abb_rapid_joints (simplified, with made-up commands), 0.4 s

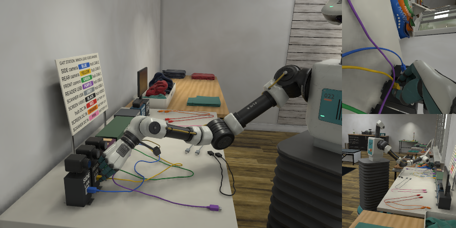R joints 41 29 71 39 -57 -73, 669 -475 850, 48 -46 -75, 69 73 0, 2, tips 15 33 124, 16 56 126, 7 45 63, -10 43 56, -22 42 51. Torso joints 283. Base. Camera 1008 303 1325, -61 -74 -28, -78 63 2
MoveAbsJ [40.7,29.2,70.6,38.7,-56.9,-73.1], v10, fine, tool0;
g_MoveTo 2.4;
Set_thumb [15.3,32.8,124.2];
Set_index [16.0,55.7,125.7];
Set_middle [6.6,44.6,63.0];
Set_ring [-10.2,43.4,55.6];
Set_little [-22.0,42.0,50.6];
Set_torso [282.8];
Set_base [0.0,0.0,0.0];

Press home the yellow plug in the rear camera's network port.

MoveAbsJ [42.8,30.1,66.8,42.7,-56.5,-78.0], v40, fine, tool0;
g_MoveTo 0.0;
Set_thumb [20.9,70.9,104.5];
Set_index [24.3,19.3,103.6];
Set_middle [6.6,44.6,62.8];
Set_ring [-10.3,43.7,55.5];
Set_little [-21.6,42.0,50.5];
Set_base [0.1,0.2,0.0];
